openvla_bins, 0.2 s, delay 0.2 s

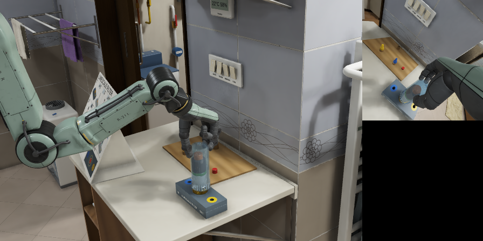R 52 79 1246, 7 92 39, 77 -30 57, 48, tips 21 21 149, 31 88 150, 8 89 149, -13 52 67. Base. Camera 753, -7 -92 -39

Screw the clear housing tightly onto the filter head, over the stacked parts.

128 128 128 128 128 128 75 128 128 128 128 128 128 128 128 128 128 128 128 128 128 128
